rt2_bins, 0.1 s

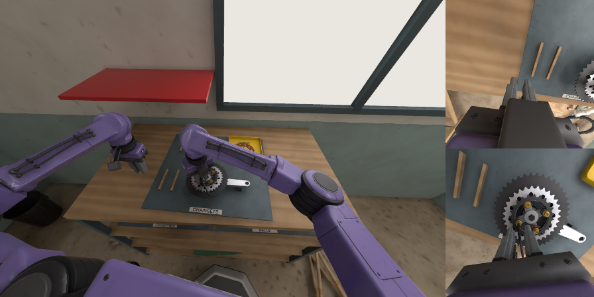R 421 170 107, 3 3 -100, 68 -73 0, 22. L 398 406 123, 0 0 -100, 13 -99 0, 16. Base. Head 13 46. Camera 129 18 596, 68 15 -72, 22 -98 0

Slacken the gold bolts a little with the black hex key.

0 128 128 128 129 128 128 255 128 128 128 128 128 128 212 128 128 128 128 128
